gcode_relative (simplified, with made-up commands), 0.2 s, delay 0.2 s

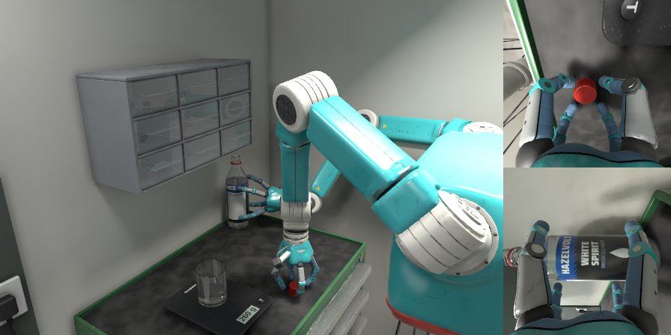R 676 -134 100, 95 31 0, -22 67 -71, 126, tips 0 -73 123, 72 0 123, 0 72 123, -72 0 123. L 363 99 23, -1 0 -100, 70 71 -1, 49, tips 0 32 123, 31 0 123, 0 -31 123, -31 0 123. Camera -39 855 639, 54 -77 -34, -83 -56 -2

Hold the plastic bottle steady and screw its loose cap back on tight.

T1 G91 G1 X4.7 Y1.4 Z0.3
T2 G91 G1 X0.0 Y0.0 Z0.0 A0.0 B0.0 C0.0 S51.9
